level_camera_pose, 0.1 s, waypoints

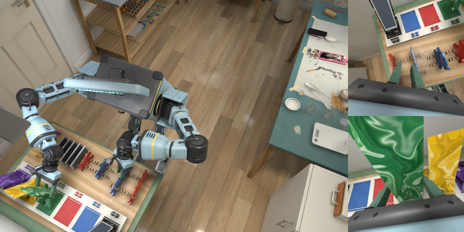R -659 1275 334, -32 67 -67, -90 -1 43, 81. L -272 1205 399, -25 88 -40, -57 20 80, 24. Base. Camera 1417, -1 86 51, 100 1 0
R335819333468567433410499543081 L432801350475588460443520580024 B500500500

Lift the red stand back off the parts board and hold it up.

R335819333467567433410499543071 L447810355492598481421505561024
